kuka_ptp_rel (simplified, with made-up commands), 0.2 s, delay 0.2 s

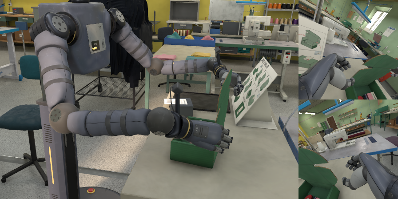R joints 32 31 -11 73 81 -54 12, 668 -238 190, 10 82 -56, 100 -7 7, 34, tips 15 22 124, 21 71 125, 4 72 125, -12 72 122, -27 74 109. L joints 32 29 -7 69 92 -61 9, 653 229 203, 1 -93 -37, -100 0 0, 34, tips 15 -22 124, 21 -71 126, 4 -72 125, -13 -72 122, -27 -74 109. Torso joints 760. Base. Camera 769 -1064 591, -34 88 -34, 93 37 2

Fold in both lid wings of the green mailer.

R: PTP_REL {A1 -0.16, A2 -0.63, A3 1.06, A4 -0.83, A5 2.91, A6 -1.76, A7 0.04}
R: GRIP(33.5)
L: PTP_REL {A1 -0.06, A2 0.03, A3 0.02, A4 0.12, A5 0.00, A6 0.01, A7 0.06}
L: GRIP(33.9)
